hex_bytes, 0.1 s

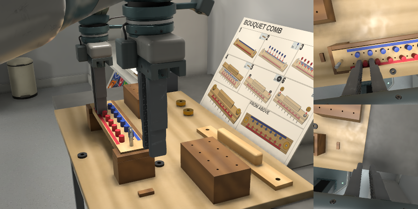R -12 257 522, 0 100 0, 35 0 -94, 18. L -149 342 907, 0 100 0, 35 0 -94, 18. Camera 441, -1 35 94, 100 3 0

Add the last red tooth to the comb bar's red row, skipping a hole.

800800800800800800DCB8007FD7CD800800800CCA
